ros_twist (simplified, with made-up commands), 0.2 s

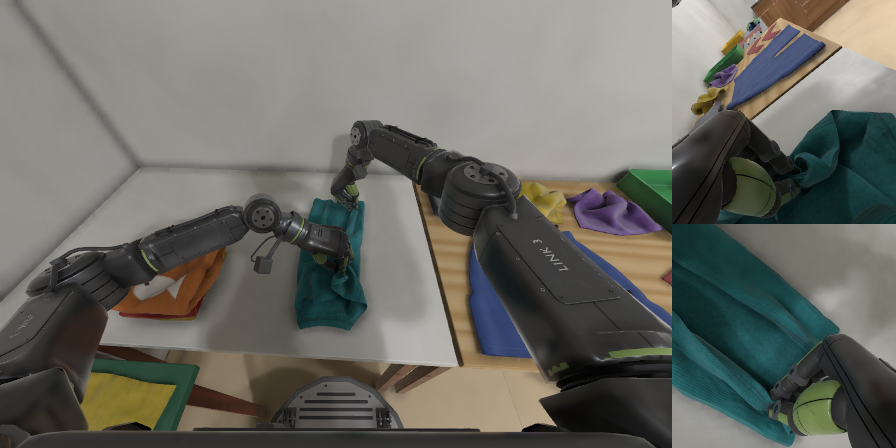R 606 -48 805, -5 -38 -92, 13 91 -39, 0, tips 15 40 125, 22 51 126, 5 50 126, -12 47 122, -28 49 109. L 383 -9 819, -2 -25 -97, 7 96 -25, 0, tips 15 -38 125, 21 -51 126, 2 -47 125, -12 -47 122, -27 -49 109. Base. Camera 102 1 1297, 66 0 -75, 0 -100 0

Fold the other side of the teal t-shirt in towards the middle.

right_twist: {linear: {x: 0.002, y: 0.010, z: 0.003}, angular: {x: 0.08, y: 0.02, z: 0.00}}
right_gripper: {position: 0.000}
right_thumb: {thumb_x: -0.015, thumb_y: -0.134, thumb_z: 0.073}
right_index: {index_x: 0.010, index_y: 0.112, index_z: 0.046}
right_middle: {middle_x: -0.003, middle_y: 0.084, middle_z: 0.025}
right_ring: {ring_x: -0.005, ring_y: 0.055, ring_z: 0.005}
right_little: {little_x: -0.010, little_y: 0.065, little_z: 0.010}
left_twist: {linear: {x: -0.001, y: 0.009, z: 0.005}, angular: {x: 0.08, y: 0.01, z: 0.00}}
left_gripper: {position: 0.000}
left_thumb: {thumb_x: -0.019, thumb_y: 0.125, thumb_z: 0.068}
left_index: {index_x: 0.007, index_y: -0.106, index_z: 0.045}
left_middle: {middle_x: -0.011, middle_y: -0.079, middle_z: 0.022}
left_ring: {ring_x: -0.005, ring_y: -0.049, ring_z: 0.005}
left_little: {little_x: -0.015, little_y: -0.055, little_z: 0.010}
cmd_vel: {linear: {x: 0.000, y: 0.000}, angular: {z: 0.00}}
